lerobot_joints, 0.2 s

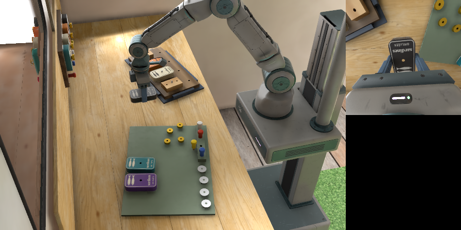R joints 15 31 -1 97 1 52 -17, 576 -144 113, 0 0 -100, 0 100 0, 59. Torso joints 488. Base. Camera 767 1180 1174, -17 -73 -66, -97 24 -1
{"j1.pos": 15.1, "j2.pos": 30.6, "j3.pos": -1.2, "j4.pos": 97.4, "j5.pos": 1.1, "j6.pos": 51.6, "j7.pos": -17.0, "grip.pos": 54, "t1.pos": 488.0, "forward.pos": 0.0, "left.pos": 0.0, "turn_left.pos": 0.0}

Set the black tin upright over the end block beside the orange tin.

{"j1.pos": 21.5, "j2.pos": 31.2, "j3.pos": -1.1, "j4.pos": 96.3, "j5.pos": 1.0, "j6.pos": 52.1, "j7.pos": -25.7, "grip.pos": 52, "t1.pos": 488.0, "forward.pos": -0.1, "left.pos": 0.0, "turn_left.pos": 0.0}
